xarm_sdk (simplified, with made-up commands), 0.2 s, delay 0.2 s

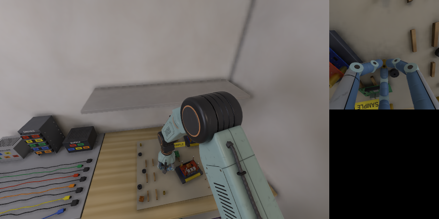R 475 114 33, 0 1 -100, 72 69 1, 9, tips 0 -12 146, 11 7 146, -11 6 146. Base. Camera 56 195 734, 81 -14 -56, -17 -99 0
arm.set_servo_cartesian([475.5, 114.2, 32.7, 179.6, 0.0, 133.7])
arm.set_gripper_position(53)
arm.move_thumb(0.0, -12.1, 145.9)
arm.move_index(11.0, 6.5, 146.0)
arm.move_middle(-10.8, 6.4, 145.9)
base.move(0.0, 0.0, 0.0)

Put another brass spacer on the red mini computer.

arm.set_servo_cartesian([475.7, 104.5, 90.3, 179.6, 0.0, 136.6])
arm.set_gripper_position(0)
arm.move_thumb(0.0, -9.1, 144.5)
arm.move_index(7.9, 4.6, 144.4)
arm.move_middle(-7.3, 3.9, 144.1)
base.move(-0.1, 0.1, 0.0)
